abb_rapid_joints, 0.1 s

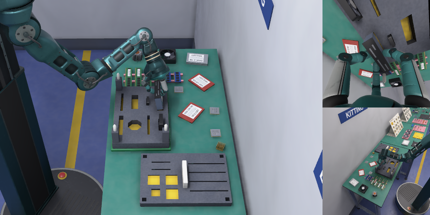R joints -54 27 90 -43 -105 -104, 410 330 116, 9 8 -99, -81 58 -2, 28, tips 0 -21 150, 22 13 152, -18 10 149. Torso joints 731. Base. Camera 933 -882 1351, -27 65 -71, 92 40 1
MoveAbsJ [-54.4,26.5,90.5,-43.0,-104.9,-103.7], vmax, fine, tool0;
g_MoveTo 28.2;
Set_thumb [0.0,-21.0,150.1];
Set_index [22.3,12.8,151.8];
Set_middle [-17.8,10.3,149.5];
Set_torso [730.9];
Set_base [0.0,0.0,0.0];

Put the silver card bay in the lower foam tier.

MoveAbsJ [-54.3,27.9,88.0,-42.7,-104.7,-103.8], vmax, fine, tool0;
g_MoveTo 13.5;
Set_thumb [0.0,-17.8,148.6];
Set_index [11.0,6.3,146.8];
Set_middle [-13.0,7.0,147.2];
Set_base [-0.1,0.0,0.0];
